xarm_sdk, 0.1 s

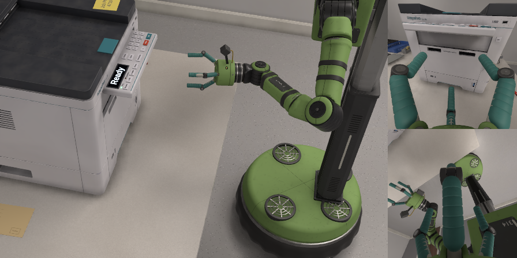R 410 55 1238, 0 0 -100, 0 -100 0, 102. L 494 338 1063, 97 24 2, 20 -85 50, 100. Camera 242 1684 2195, 11 -69 -71, -98 -20 4
right.set_servo_cartesian([409.6, 55.4, 1237.6, -180.0, 0.0, 0.0])
right.set_gripper_position(850)
left.set_servo_cartesian([494.4, 338.0, 1063.3, 87.6, -60.3, 105.8])
left.set_gripper_position(831)

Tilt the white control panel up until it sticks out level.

finish()
